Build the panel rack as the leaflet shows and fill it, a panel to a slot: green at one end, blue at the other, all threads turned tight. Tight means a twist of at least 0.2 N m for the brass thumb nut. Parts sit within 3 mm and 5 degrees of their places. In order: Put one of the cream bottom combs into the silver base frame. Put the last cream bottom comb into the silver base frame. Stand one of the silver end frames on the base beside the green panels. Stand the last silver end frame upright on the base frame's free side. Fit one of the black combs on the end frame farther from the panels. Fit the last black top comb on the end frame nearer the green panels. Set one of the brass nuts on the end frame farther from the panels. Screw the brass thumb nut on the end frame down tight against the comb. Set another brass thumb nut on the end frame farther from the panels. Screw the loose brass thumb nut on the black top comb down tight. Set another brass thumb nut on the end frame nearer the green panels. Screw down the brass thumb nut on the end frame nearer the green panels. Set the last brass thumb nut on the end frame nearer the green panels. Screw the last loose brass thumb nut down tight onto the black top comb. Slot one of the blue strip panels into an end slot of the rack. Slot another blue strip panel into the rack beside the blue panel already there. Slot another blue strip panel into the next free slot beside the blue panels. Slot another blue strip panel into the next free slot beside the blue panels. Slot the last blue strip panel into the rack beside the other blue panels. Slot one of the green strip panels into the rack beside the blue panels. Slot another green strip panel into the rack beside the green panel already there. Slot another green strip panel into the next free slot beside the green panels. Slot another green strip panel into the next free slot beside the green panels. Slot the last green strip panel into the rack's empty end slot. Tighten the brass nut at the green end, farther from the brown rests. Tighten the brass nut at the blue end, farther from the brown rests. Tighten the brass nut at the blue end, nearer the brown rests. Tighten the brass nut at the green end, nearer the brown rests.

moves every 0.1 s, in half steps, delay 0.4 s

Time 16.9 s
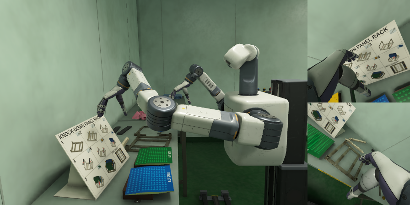C509 R540554600500600500400500509096t515488623i521606624m504606625r487607622l472604602e619563621 L450549509500600500600500491096t515512623i521394624m504394625r487393622l472396602e504535437

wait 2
Ri501500500r500489501l500498501
Ri502500500m501500500r500458494l502476507
Ri502500500m502500500r502437467l506446496
Rm502500500r503451448l507440468
Rl505463455
Rl501490466
Rl500500486
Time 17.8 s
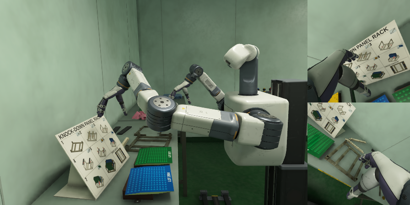C509 R540554600500600500400500509096t515488623i523605624m505606625r487575620l473588608e619563621 L450549509500600500600500491096t515512623i521394624m504394625r487393622l472396602e504535437

Rr500500495l500501494
R500498500 L500498500
R500490500e500490500 L500490500e500490500
R500480500e500480500 L500480500e500480500
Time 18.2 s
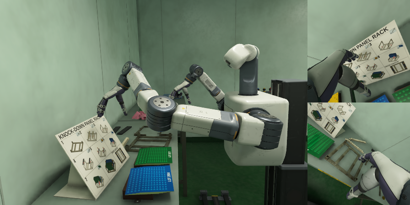C509 R540554600500600500400500509096t515488623i523606624m506606625r490540571l478538564e619563621 L450549509500600500600500491096t515512623i521394624m504394625r487393622l472396602e504535437

R500472500e501470498 L500470500e500470500
R500464500e501464498 L500464500e500464500
R500454500e500454500 L500454500e500454500
R500446500e497448501 L500446500e502448501
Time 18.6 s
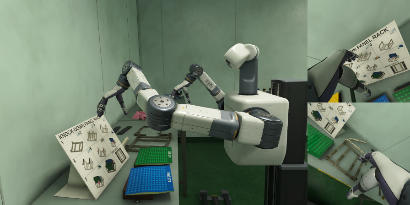C509 R540553600500600500400500509096t515488623i523606624m506606625r490540566l479539560e618562621 L450547509500600500600500491096t515512623i521394624m504394625r487393622l472396602e504535437

R500442500e493448503 L500442500e502446504
R500448500e494452501 L500448500e502452501
R500452500e497454501 L500452500e500452500
R500454500e500452500 L500454500e500454500
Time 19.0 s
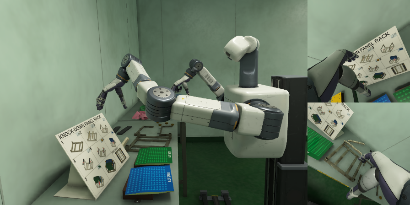C509 R540544600500600500400500509096t515488623i523606624m506606625r490540566l479539560e618555621 L450539509500600500600500491096t515512623i521394624m504394625r487393622l472396602e504527437

R500456500e502454501 L500456500e500456500
R500460500e500458500 L500460500e500460500
R500460500e500460500 L500460500e498460499
R500456500e500456500 L500456500e498456499
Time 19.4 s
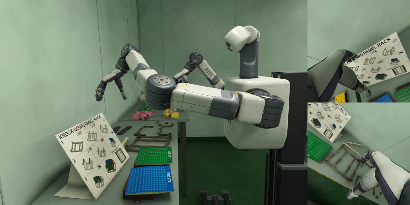C509 R540534600500600500400500509096t515488623i523606624m506606625r490540566l479539560e617544622 L450528509500600500600500491096t515512623i521394624m504394625r487393622l472396602e505517437

R500454500e501452498 L500454500e498452499
R500450500e500450500 L501452498e501450498
R500454500e500456500 L501454498e500456500
R500456500e500456500 L500454500e500456500
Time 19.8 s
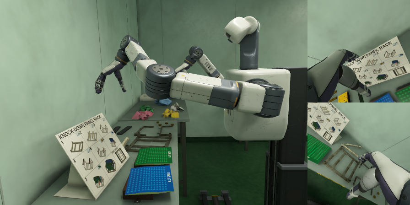C509 R540525600500600500400500509096t515488623i523606624m506606625r490540566l479539560e617536622 L450520509500600500600500491096t515512623i521394624m504394625r487393622l472396602e505508437

R500454500e500454500 L499454502e500454500
R500454500e500454500 L499456502e500454500
R500454500e500454500 L500456500e500454500
R500456500e500456500 L500456500e500456500
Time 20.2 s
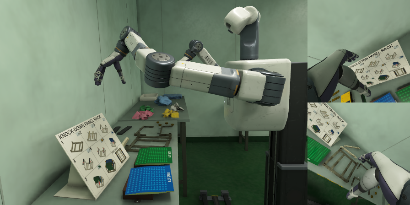C509 R540516600500600500400500509096t515488623i523606624m506606625r490540566l479539560e617526622 L451510509500600500600500491096t515512623i521394624m504394625r487393622l472396602e505499437

R500456500e500456500 L500454500e500456500
R500456500e501454498 L500454500e500456500
R500452500e500452500 L500452500e500452500
R500454500e500454500 L500454500e501452498
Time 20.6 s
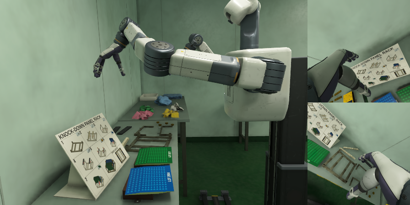C509 R540506600500600500400500509096t515488623i523606624m506606625r490540566l479539560e617517622 L450501509500600500600500491096t515512623i521394624m504394625r487393622l472396602e505489437

R500458500e500456500 L500458500e501456498
R500462500e503460499 L500462500e498462499
R500468500e507462497 L500468500e498464496
R500476500e507470497 L500476500e498472496
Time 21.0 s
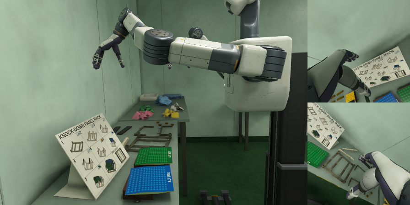C509 R540497600500600500400500509096t515488623i523606624m506606625r490540566l479539560e617508622 L450492509500600500600500491096t515512623i521394624m504394625r487393622l472396602e505480437

R500486500e504484498 L500486500e499484497
L500494500
hold
hold
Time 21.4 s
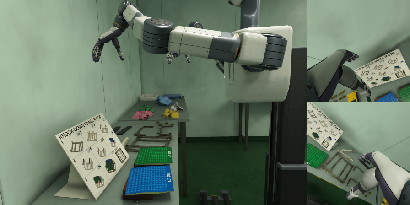C509 R540490600500600500400500509096t515488623i523606624m506606625r490540566l479539560e618499621 L450484509500600500600500491096t515512623i521394624m504394625r487393622l472396602e505472437

B500499501
B500495505
B500490510
B500484516
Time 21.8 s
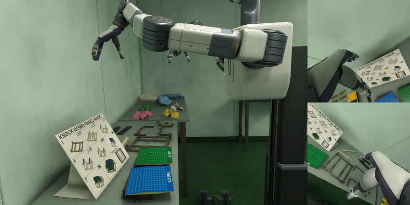C509 R540489600500600500400500509096t515488623i523606624m506606625r490540566l479539560e619497621 L450483509500600500600500491096t515512623i521394624m504394625r487393622l472396602e504470437

B499478522
B499472528
B499466533
B497461537
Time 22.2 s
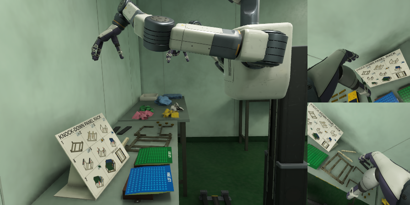C509 R537488601500600500400500507096t515488623i523606624m506606625r490540566l479539560e617497623 L450483508500600500600500493096t515512623i521394624m504394625r487393622l472396602e505470437

B495456542
B493452546
B491447550
B489443553
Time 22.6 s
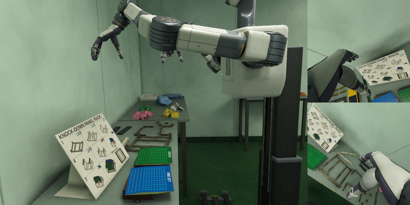C509 R528489607500600500400500498096t515488623i523606624m506606625r490540566l479539560e606497635 L450483507500600500600500502096t515512623i521394624m504394625r487393622l472396602e511470441

B485440555
B481438558
B478436560
B475435562
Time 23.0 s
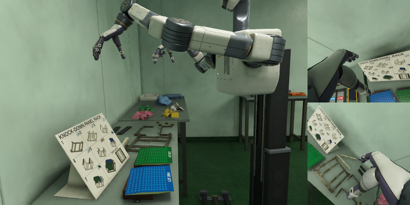C509 R516488616500600500401500483096t515488623i523606624m506606625r490540566l479539560e589497655 L453483505500600500599500517096t515512623i521394624m504394625r487393622l472396602e522470448

B471435563
B468437563
B465439562
B462442562
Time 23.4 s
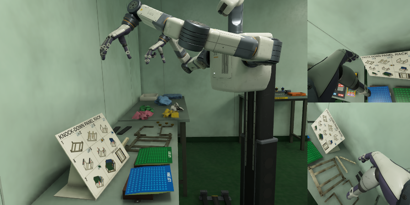C509 R502489626500600500406500466096t515488623i523606624m506606625r490540566l479539560e568497676 L461483506500600500594500534096t515512623i521394624m504394625r487393622l472396602e538470462

B461445560
B460448558
B459452557
B460458554
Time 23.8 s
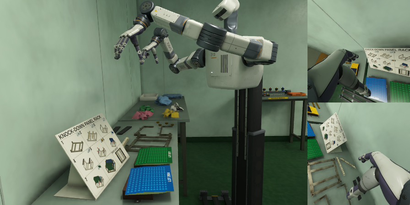C509 R493489634500600500414500448096t515488623i523606624m506606625r490540566l479539560e546497696 L475483508500600500586500552096t515512623i521394624m504394625r487393622l472396602e559470480

B461463550
B463467546
B466472542
B469476539
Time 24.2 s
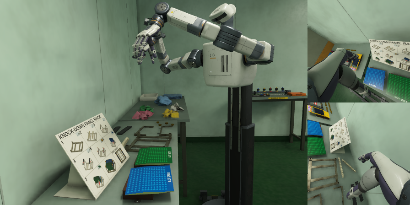C509 R488489640500600500425500434096t515488623i523606624m506606625r490540566l479539560e528497710 L493483512500600500575500566096t515512623i521394624m504394625r487393622l472396602e581470499

B472480534
B476484528
B481487523
B485491518
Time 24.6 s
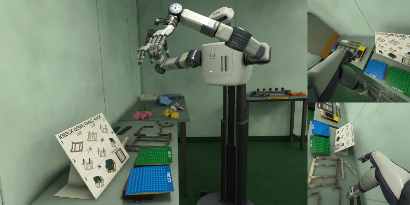C509 R488489641500600500435500424096t515488623i523606624m506606625r490540566l479539560e517497717 L511483516500600500565500576096t515512623i521394624m504394625r487393622l472396602e599470516

B490495511
B496497505
hold
hold
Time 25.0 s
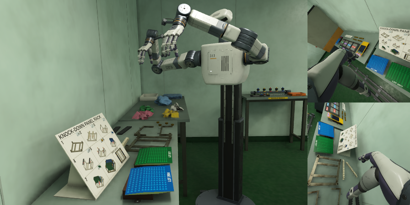C509 R488489642500600500442500419096t515488623i523606624m506606625r490540566l479539560e510497720 L522483519500600500558500581096t515512623i521394624m504394625r487393622l472396602e610470528

hold
hold
hold
hold
